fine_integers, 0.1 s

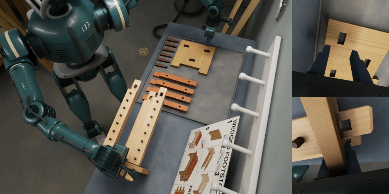R 599 -57 959, -12 16 -98, 61 -77 -20, 18. L 238 637 916, 1 -2 -100, 62 -79 2, 39. Base. Camera 888 -50 1863, -47 20 -86, 50 87 -7
59886,-5722,95911,-27865,-9665,940,1794,23799,63740,91648,29457,10204,-40,3859,0,0,0

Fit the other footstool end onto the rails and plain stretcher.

59827,-5797,95798,-27384,-9498,1172,24,23248,65448,89548,29512,10267,-37,3859,-8,-13,1
